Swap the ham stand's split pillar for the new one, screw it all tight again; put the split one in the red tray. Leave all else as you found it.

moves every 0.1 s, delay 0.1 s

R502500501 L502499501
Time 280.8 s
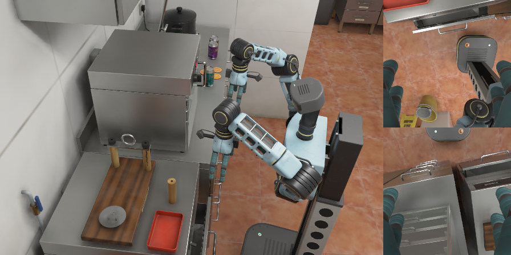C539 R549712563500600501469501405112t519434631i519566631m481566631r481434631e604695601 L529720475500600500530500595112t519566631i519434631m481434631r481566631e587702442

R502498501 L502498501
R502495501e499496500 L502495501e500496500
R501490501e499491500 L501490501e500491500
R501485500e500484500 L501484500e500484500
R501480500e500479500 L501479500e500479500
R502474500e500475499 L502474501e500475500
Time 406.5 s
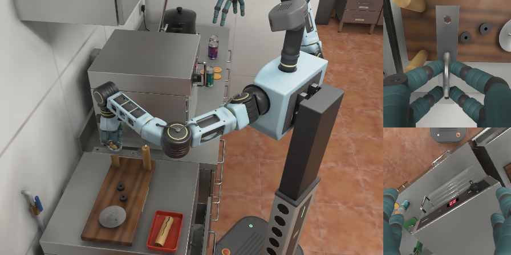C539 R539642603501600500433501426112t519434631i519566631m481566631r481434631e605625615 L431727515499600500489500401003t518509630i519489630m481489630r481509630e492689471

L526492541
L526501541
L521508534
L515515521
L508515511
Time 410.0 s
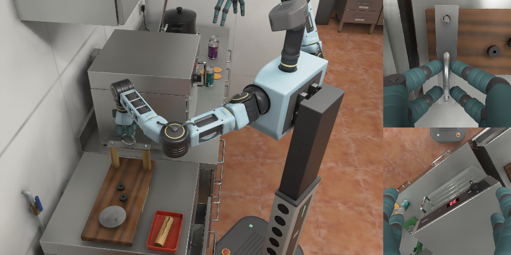C539 R539642603501600500433501426112t519434631i519566631m481566631r481434631e605625615 L440738531500600500487500401014t518514630i519484631m481485631r481514630e491692474

Li500496500m500496500
hold
hold
L501497500
L501490500t500500501r500500501
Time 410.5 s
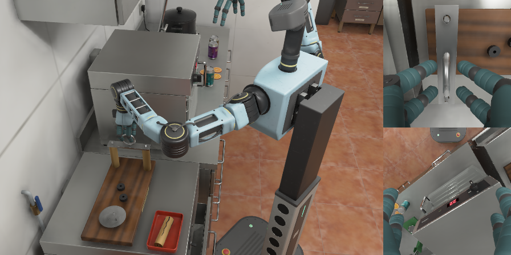C539 R539642603501600500433501426112t519434631i519566631m481566631r481434631e605625615 L440738531500600500487500401023t518520630i519480631m481481631r481520630e491692474

L501480499
L501470494500499500500
L501465486500498500500
L498473467500496500500
L494487450500494500500
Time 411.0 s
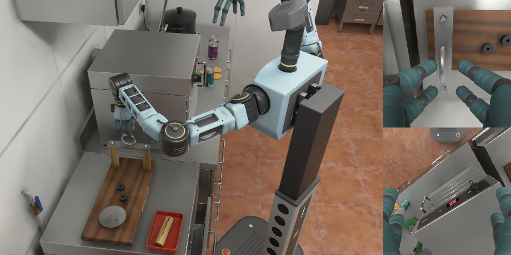C539 R539642603501600500433501426112t519434631i519566631m481566631r481434631e605625615 L439728527499600500489500401023t518520631i519480631m481481631r481520631e491690472

L490505438500491500500
L487520436500489500500
L486535442500488500500
L487547453499489500500
L492558469499491500500
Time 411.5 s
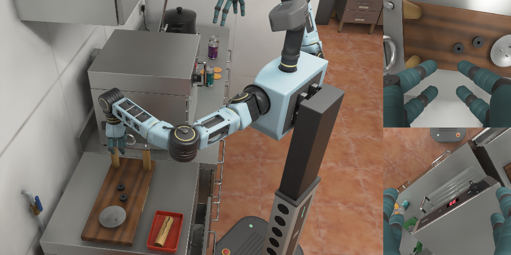C539 R539642602501600500433501426112t519434631i519566631m481566631r481434631e605625615 L434737503500600501503501400023t518520631i519480631m481481631r481520631e499686463

L496565483499493501500
L499568493500495501500
L501566498500496501500
L502555499500497501500
L503542500
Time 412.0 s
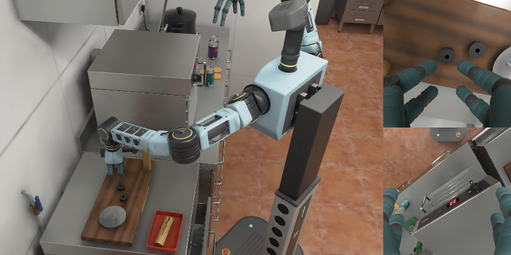C539 R539642603501600500433501426112t519434631i519566631m481566631r481434631e605625615 L432762499500600500511500401023t518520631i519481631m481481631r481520631e498689463

L503525501
L502511501500499501500
hold
L502500500
L502499500500500500500
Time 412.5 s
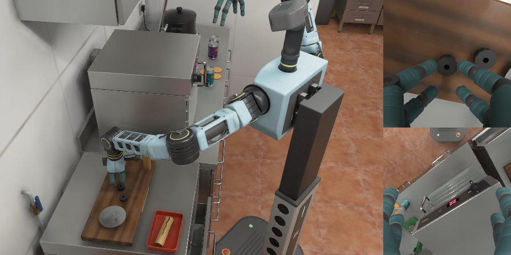C539 R539642603501600500433501426112t519434631i519566631m481566631r481434631e605625615 L432769499499600500512500401023t518520631i519481631m481481631r481520631e497690464

hold
L502504501t500497499i500503500m500502500r500496499
L504512501500500499500t500492497i500510497m500509497r500489496
L505519501t500496499i500504499m500504499r500495498
L504523501t500501501i500499501m500499501r500501501
L503520500r500505502
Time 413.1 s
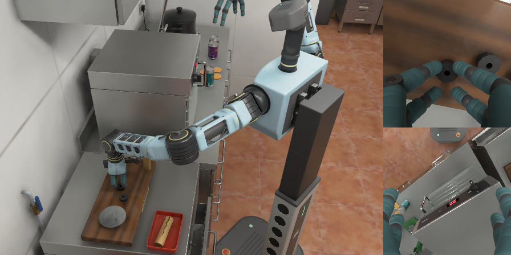C539 R539642603501600500433501426112t519434631i519566631m481566631r481434631e605625615 L433774499501600500512500401013t518515630i519486630m481485630r481514629e497692465

Lt500503501
L502505500
Li500499500
hold
hold
Lt500495500i500505500m500505500r500495500
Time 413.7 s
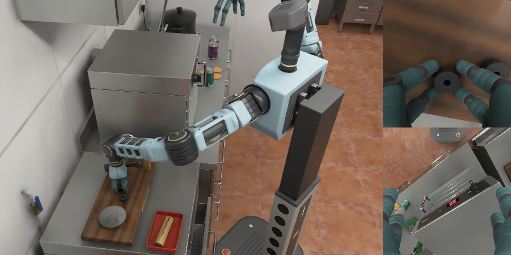C539 R539642603501600500433501426112t519434631i519566631m481566631r481434631e605625615 L433778499501600500512500401020t518518631i519482631m481482631r481518631e496693466

hold
Lt500495500i500505500m500505500r500495500
Lt500495500i500505500m500505500r500495500
Lt500495500i500501500m500505500r500499500
Lt500495500m500506500
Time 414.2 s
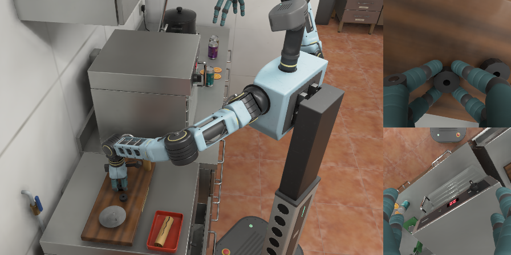C539 R539642603501600500433501426112t519434631i519566631m481566631r481434631e605625615 L433777499501600500512500401008t518510631i519487632m481488632r481513632e496693466

Lt500499499i500504499m500503499r500496499
Lt500496498i500510497m500507497r500490497
Lt500493496i500514494m500511494r500486494
Lt500491497i500515494m500514494r500485494
L502494500500499501500t500492497
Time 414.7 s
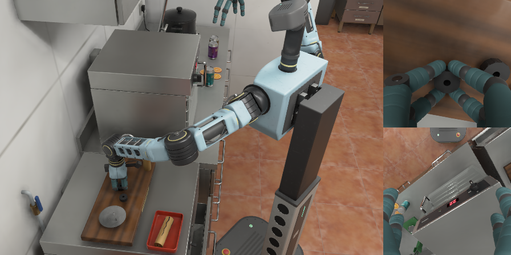C539 R539642603501600500433501426112t519434631i519566631m481566631r481434631e605625615 L433778499501600500512500401000t519508630i519492630m481492630r481508630e496693466

L502485500m500511495
L502470500500498501500
L502455501500497500500m500509496r500489495
L501441500500496500500
L502434500500495500500
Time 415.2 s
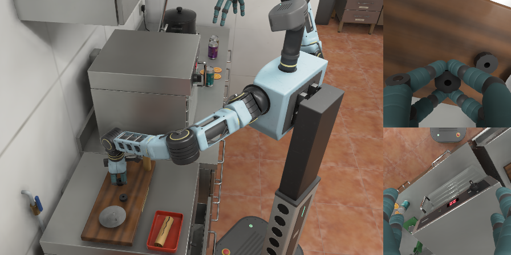C539 R539642603501600500433501426112t519434631i519566631m481566631r481434631e605625615 L433766499500600500515500401000t520506630i519492630m481495629r481507630e498689463

L500430502500494500500
L499429504500493499500
L493434514500493499500
L484444527500492499500
L475457541500492500500e467517541
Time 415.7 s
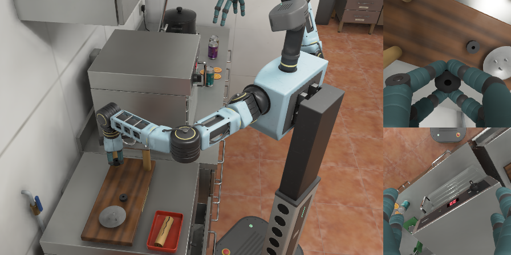C539 R539642602501600501433501426112t519434631i519566631m481566631r481434631e605625615 L431739502500600500524500403000t520506630i519492630m481495629r481507630e497687464

L470470552500492500500
L474480560500492500500
L485489566499492500500
L496501561499493501500
L503515548
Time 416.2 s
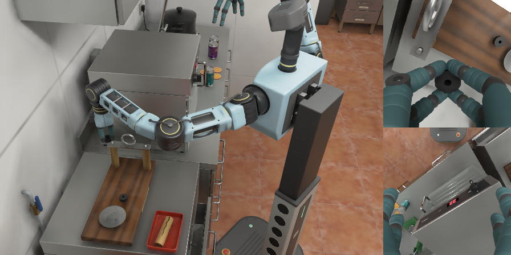C539 R539642603501600500433501426112t519434631i519566631m481566631r481434631e605625615 L422732527501600500536500407000t520506630i519492630m481495629r481507630e485692485

L505524531500497501500
L504528516
L502523506
hold
hold
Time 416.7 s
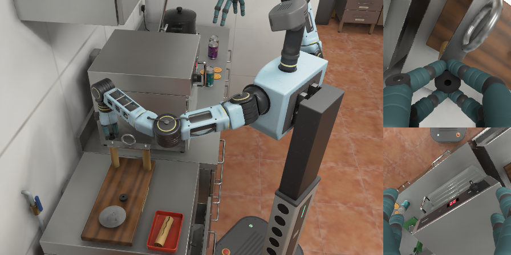C539 R539642602501600501433501426112t519434631i519566631m481566631r481434631e605625615 L422741533500600500538500407000t520506630i519492630m481495629r481507630e484696489

hold
L503499501
hold
L502500500
L502502500
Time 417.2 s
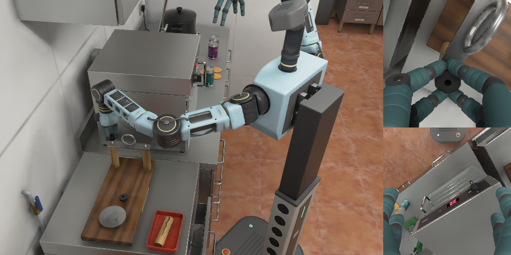C539 R539642603501600500433501426112t519434631i519566631m481566631r481434631e605625615 L422741533500600500537500407000t520506630i519492630m481495629r481507630e484696489

L502505500
L502506500500501500500
L502507500
L502507500
L502507500
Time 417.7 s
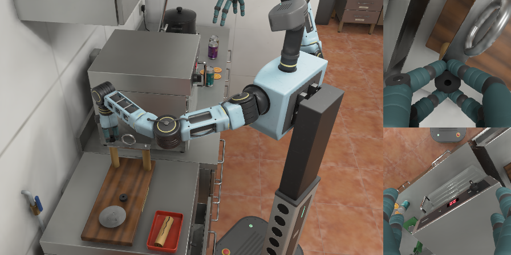C539 R539642603501600500433501426112t519434631i519566631m481566631r481434631e605625615 L422744533500600500537500407000t520506630i519492630m481495629r481507630e484697488

L502505500
hold
hold
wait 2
L503500500500509501500
L503500499500521501500
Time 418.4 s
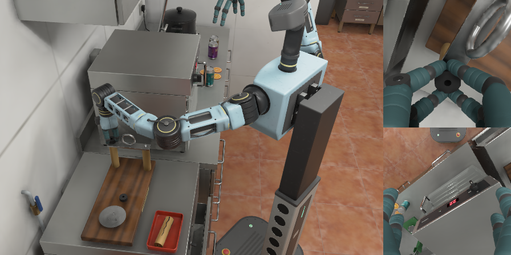C539 R539642603501600500433501426112t519434631i519566631m481566631r481434631e605625615 L422745533500600500535500406000t520506630i519492630m481495629r481507630e484697488

L503500499500541501500
L503500499500559500500
L503500499499571500500
L503500499499576500500
L503500499500578501500
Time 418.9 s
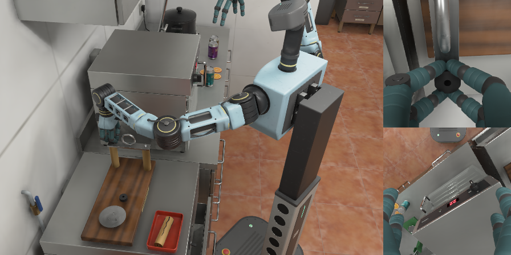C539 R539642603501600500433501426112t519434631i519566631m481566631r481434631e605625615 L422745533500600500462500408000t520506630i519492630m481495629r481507630e484697488

L503500499500579500500
L502500499500579500500
L502500499500579500500
L502500499500578501500
L502500499500578501500
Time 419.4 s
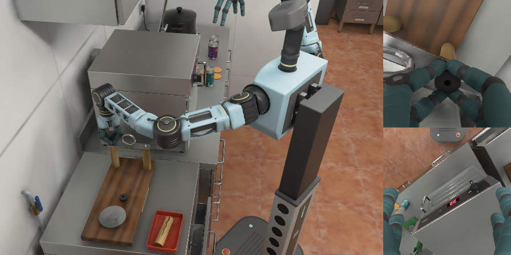C539 R539642603501600500433501426112t519434631i519566631m481566631r481434631e605625615 L422745533500600500400500491000t520506630i519492630m481495629r481507630e484696488

L502500499500579501500
L502500499500579500500
L501500499500579500500
L501500500500578500500
L501500500500578500500
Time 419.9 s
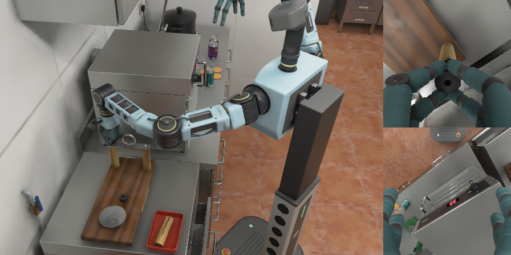C539 R539642603501600500433501426112t519434631i519566631m481566631r481434631e605625615 L423745533500600500445500584000t520506630i519492630m481495629r481507630e484696488

L501500500500578500500
L502500500501578500500
L502500500501578500500
L502499500500578500500
L502499500500578500500
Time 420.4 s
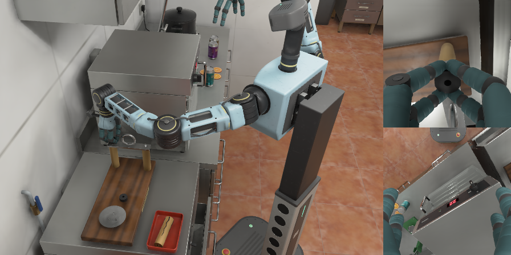C539 R539642603501600500433501426112t519434631i519566631m481566631r481434631e605625615 L422745533500600500548500588000t520506630i519492630m481495629r481507630e484695487

L502499500500578500500
L502499500500578500500
L502499500500578500500
L503499500500574500500e499496501
L503499500500554500500
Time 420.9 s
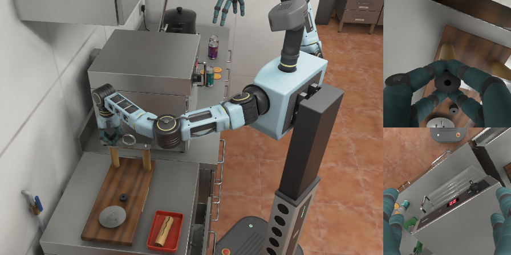C539 R539642603501600500433501426112t519434631i519566631m481566631r481434631e605625615 L422745533500600500600500499000t520506630i519492630m481495629r481507630e484695487

L503499500500531500500
hold
hold
hold
hold
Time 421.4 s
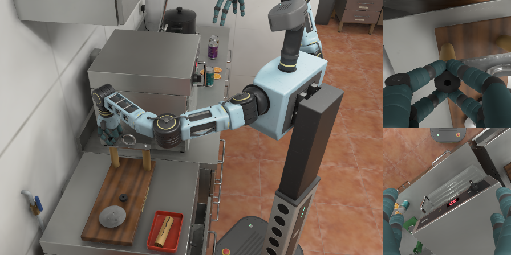C539 R539642603501600500433501426112t519434631i519566631m481566631r481434631e605625615 L422745533500600500596500472000t520506630i519491630m481495629r481507630e484694487

Lt499496498i500510495m500507496r500492496
L503497500t499502500i500503498m500499499r500499499
L503493500500497500500t499509501i500494500m500490501r500508501
L503489500500493500500t499512502i500491501m500488502r500511502
L502486500500481500500t499512501i500490501m500487502r500512501
L502486500500468500500t499508500i500492500m500490501r500509500
L502491500499451499500t499502500i500496500m500496500r500503500
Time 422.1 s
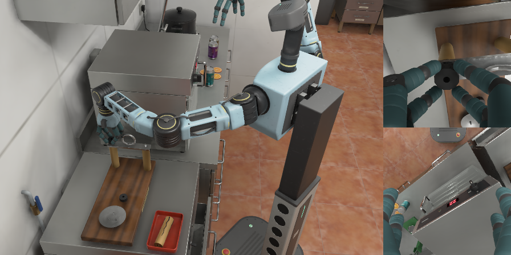C539 R539642603501600500433501426112t519434631i519566631m481566631r481434631e605625615 L423742533500600501599500483019t519518631i519483631m481483631r481517631e484693487

L501495501499437499500i500500499m500500499
L501498501499429499500t500498500i500502500m500502500
L501499500499425499500r500499500
L502499500499424500500
L502499500498424500500
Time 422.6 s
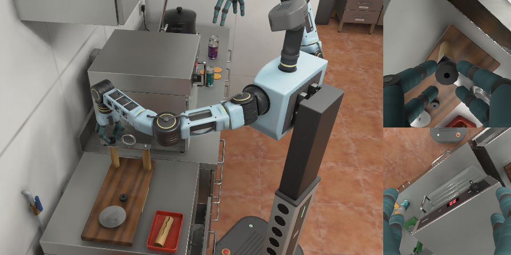C539 R539642603501600500433501426112t519434631i519566631m481566631r481434631e605625615 L422741533502600500568499573020t519518631i519482631m481481631r481519631e484694489

L502499500498424500500
L502499500498424499500
L502499500498424499500
L502499500498424499500
L502499500498424500500
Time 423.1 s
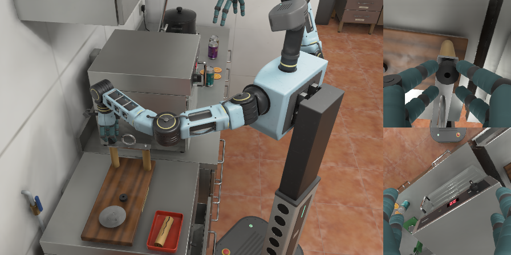C539 R539642603501600500433501426112t519434631i519566631m481566631r481434631e605625615 L422741533503600500480501598020t519518631i519482631m481482631r481518631e484694490

L502499500497423500500
L502499500497423500500
L502499500497423499500
L502499500497424499500
L502499500497424499500
